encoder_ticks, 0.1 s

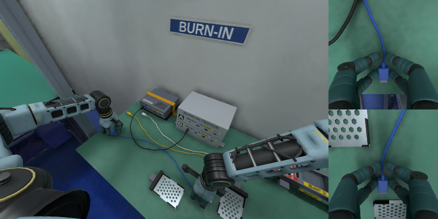R joints 115 9 -136 126 89 -42 119, 297 -50 16, 0 1 -100, 98 -22 0, 6, tips 19 -10 131, 19 12 131, -19 16 132, -19 -18 132. L joints 56 82 -75 101 82 -73 7, 409 432 15, -1 -1 -100, -98 22 0, 8, tips 19 10 131, 19 -14 131, -19 -17 131, -19 18 132. Torso joints 722. Base. Camera 127 32 576, 67 26 -69, 37 -93 0
3360,2151,505,3476,3062,1567,3405,6,19,-10,131,19,12,131,-19,16,132,-19,-18,132,2685,2981,1198,3197,2986,1217,2123,8,19,10,131,19,-14,131,-19,-17,131,-19,18,132,722,0,0,2048

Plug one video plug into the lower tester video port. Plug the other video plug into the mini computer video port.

3357,2151,501,3474,3055,1570,3406,0,19,-5,131,19,7,131,-19,16,131,-19,-17,131,2682,2979,1197,3192,2990,1224,2118,0,19,5,131,19,-9,131,-19,-17,131,-19,17,131,721,0,0,2048
